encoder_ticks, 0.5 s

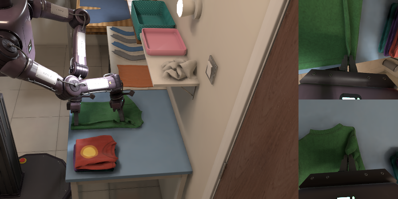R joints 47 -8 -64 37 -46 -66 -71, 553 6 30, 24 -27 -93, -24 -95 21, 3. L joints 68 23 -125 100 -27 -19 -26, 307 -13 25, 0 -38 -93, -1 -93 38, 4. Torso joints 831. Base. Camera 410 -1249 1203, 17 76 -63, 99 -14 9
2579,1958,1324,2465,1528,1296,1242,3,2820,2311,631,3189,1738,1828,1753,4,831,0,0,2048

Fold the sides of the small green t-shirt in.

2578,1963,1327,2473,1522,1295,1245,16,2821,2308,633,3189,1732,1826,1758,16,831,0,0,2048
